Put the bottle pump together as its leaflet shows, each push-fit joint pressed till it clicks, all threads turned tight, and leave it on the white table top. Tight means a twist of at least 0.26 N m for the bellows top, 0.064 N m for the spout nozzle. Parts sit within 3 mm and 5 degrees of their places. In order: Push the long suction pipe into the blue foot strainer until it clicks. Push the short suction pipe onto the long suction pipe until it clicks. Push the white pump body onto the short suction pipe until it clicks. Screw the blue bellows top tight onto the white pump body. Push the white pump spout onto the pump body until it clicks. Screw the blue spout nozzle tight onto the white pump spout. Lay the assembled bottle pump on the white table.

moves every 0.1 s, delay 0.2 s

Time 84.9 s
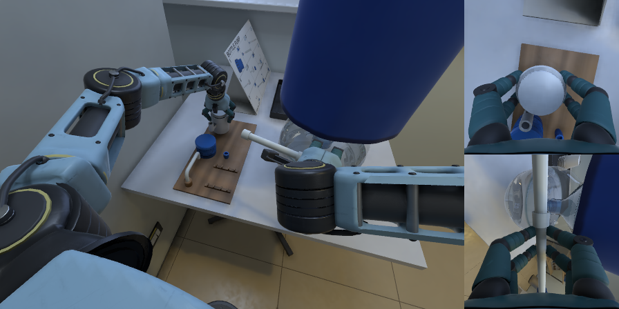C548 R543585319543559568531419550008t518487629i519511630m481511630r481487630e585527252 L486628416505593536599500486051t519533630i519465631m481462631r481537631e442556334 E535548

R497559486501504518500 L512434476492509496500
R495570482500506522500 L515430470490512495500
R494575478499508526500 L515430463487515493500
R492574473497510531500 L516435456484520491500
R490569468496513535500 L515442450481524488500e493485496
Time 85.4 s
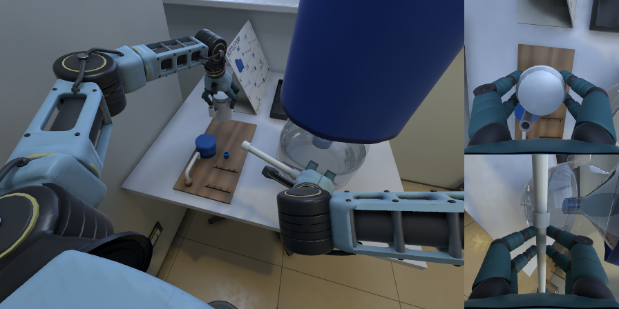C548 R542602316536565567546425548008t518487629i519511630m481511630r481487630e588536254 L489605410512595529597495478051t519533630i519465631m481462631r481537631e436548333 E535548

R488557462494516539500 L514454445479528484500e491492496
R488540457491519543500 L512468442477532480500e491500497
R488521458490518540500 L510484440477534476500
R490506465490515533500 L508496439477534473500
R493499476493511522500 L506508439477534470500
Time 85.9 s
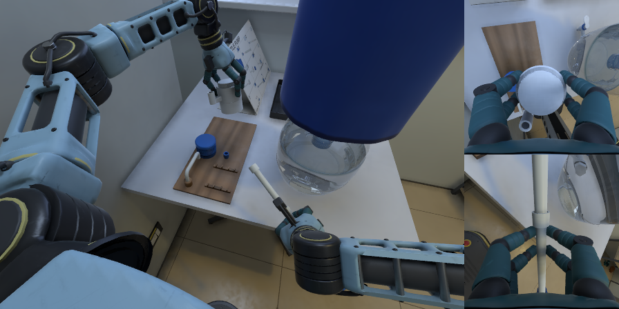C548 R537628303512581558583460539008t518487629i519511630m481511630r481488630e598556248 L496585390533595498583471452051t519533630i519465631m481462631r481537631e431543331 E535548

R496497486496506512500 L504519440478533467500
R498498493498503506500 L503528441479531464500
R500499497 L503533442480528462500
L507533446483522466500
L513528453487516474500
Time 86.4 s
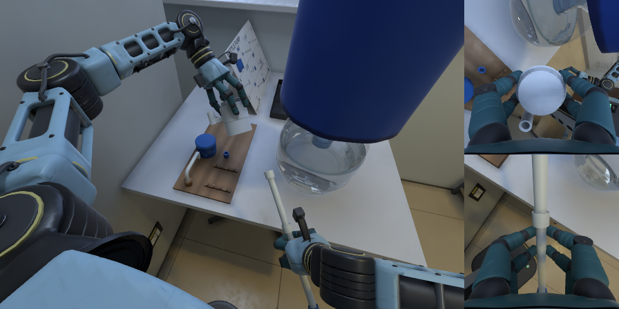C548 R534629294494587549596491528008t518487629i519511630m481511630r481488630e606561239 L499587366555569453536430438051t519533630i519465631m481462631r481537631e424552329 E535548

L517521463492509483500
L517514474
L513508484
L508504491
hold
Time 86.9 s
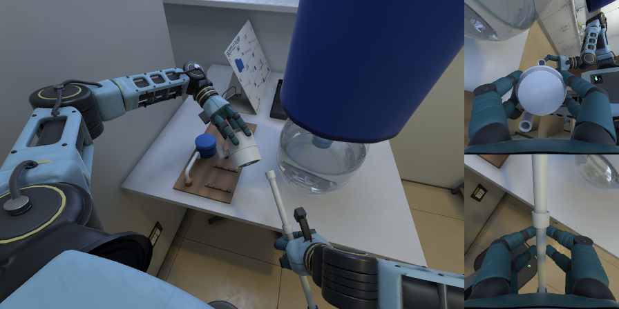C548 R534629293493587549596492527008t518487629i519511630m481511630r481488630e606561238 L504597348561540431496415448051t519533630i519465631m481462631r481537631e422561328 E535548

hold
hold
hold
L506499499e507497504
L512498499
L518497499
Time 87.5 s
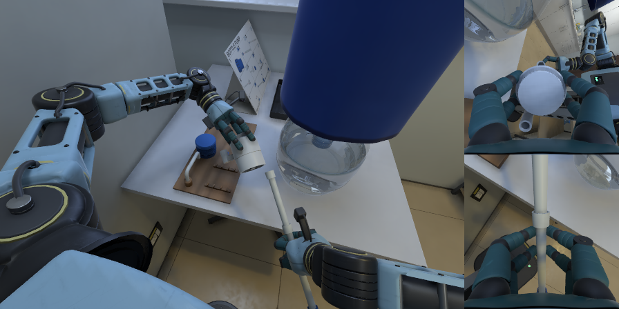C548 R534629294493587549596492527008t518487629i519511630m481511630r481488630e606561239 L506598346561539431495415448051t519533630i519465631m481462631r481537631e423562328 E535548

L520497499500501501500
L519497500
L518497500
L514498499501500500500
L510498499
